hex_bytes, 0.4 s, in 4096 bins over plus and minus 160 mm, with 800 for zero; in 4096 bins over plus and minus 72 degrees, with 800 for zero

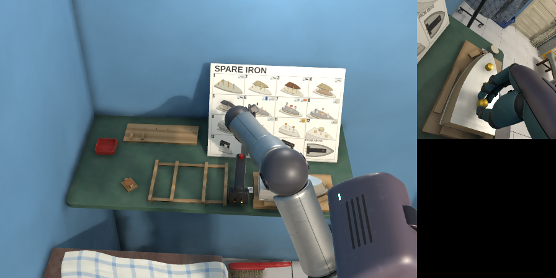R 196 1092 1040, 0 100 0, 98 0 -21, 10, tips 15 33 124, 23 58 125, 6 59 125, -10 40 62, -21 40 56. Base. Camera 2014, 0 67 74, 100 0 0

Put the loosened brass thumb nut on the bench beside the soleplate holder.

7FA80180680B7FF2D2FFF80482B7F28057E17F48037EB7F18017FF7E27FD80E7EA800800800
